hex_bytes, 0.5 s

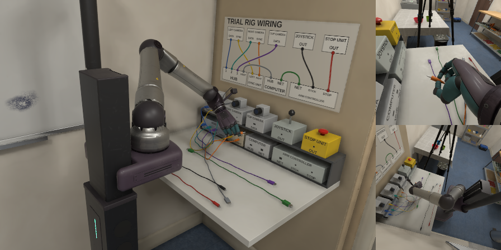R 254 532 1255, 51 86 7, 14 0 -99, 0, tips 17 36 106, 18 57 108, 6 45 62, -10 43 55, -22 42 50. Base. Camera 683, 1 36 93, 100 -4 0

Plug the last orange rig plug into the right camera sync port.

6E04B76F7A5C80143FFE7800800800800800800800800800800800800800800800800800800
